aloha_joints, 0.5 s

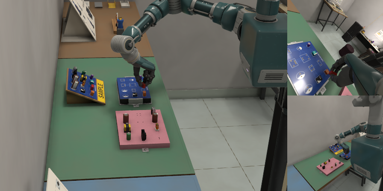R joints 99 41 -119 92 -71 102 21, 455 -232 92, 0 -1 -100, -90 -44 0, 6, tips 15 36 124, 25 56 126, 6 57 125, -10 42 56, -22 42 51. Torso joints 676. Base. Camera 575 1558 954, -6 -89 -46, -100 6 3
[1.729, 0.717, -2.069, 1.606, -1.232, 1.787, 0.358, 0.06, 0.015, 0.036, 0.124, 0.025, 0.056, 0.126, 0.006, 0.057, 0.125, -0.010, 0.042, 0.056, -0.022, 0.042, 0.051, 0.676, 0.000, 0.000, 0.000]

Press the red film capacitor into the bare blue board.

[1.717, 0.857, -2.129, 1.487, -1.137, 1.721, 0.458, 0.00, 0.017, 0.057, 0.116, 0.021, 0.044, 0.121, 0.006, 0.047, 0.120, -0.010, 0.042, 0.056, -0.022, 0.042, 0.051, 0.671, 0.000, 0.000, 0.000]
